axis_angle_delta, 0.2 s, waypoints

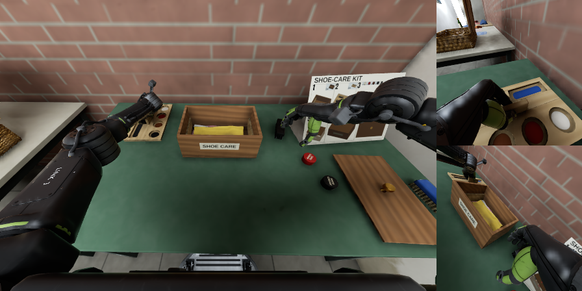R 440 -244 201, 7 12 -99, 90 42 11, 70, tips 15 4 124, 21 89 126, 4 89 125, -13 90 122, -28 92 108. L 740 376 41, 53 1 -85, 1 -100 -1, 8, tips 15 -35 124, 16 -57 125, 4 -58 125, -13 -58 121, -28 -57 109. Base. Head 0 49. Camera 101 -1 530, 66 0 -75, 0 -100 0

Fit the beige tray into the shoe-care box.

right position: 0.0 0.0 0.0; gripper: 7.0; thumb: 0.0 0.0 0.0; index: 0.0 0.0 0.0; middle: 0.0 0.0 0.0; ring: 0.0 0.0 0.0; little: 0.0 0.0 0.0
left position: -0.1 0.0 0.1; rotation: -0.48 -0.02 0.88 0.4; gripper: 0.0; thumb: 0.5 -3.7 -2.0; index: 0.4 2.1 -0.9; middle: 0.1 1.2 -0.6; ring: 0.1 0.5 -0.2; little: 0.1 0.2 -0.1
base: 0.0 0.0 0.0
